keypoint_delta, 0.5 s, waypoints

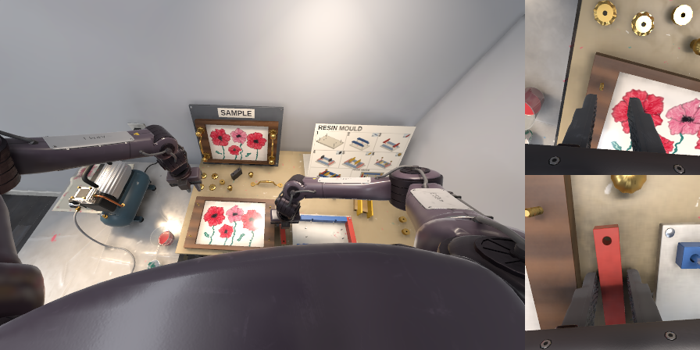R 87 766 215, 0 100 0, 100 0 2, 28. L -282 647 324, 0 100 0, 99 0 13, 30. Base. Camera 791, 0 86 52, 100 0 0

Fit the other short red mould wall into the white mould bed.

R500499500528500500472500499 L500500500500500500500500500 B500500500
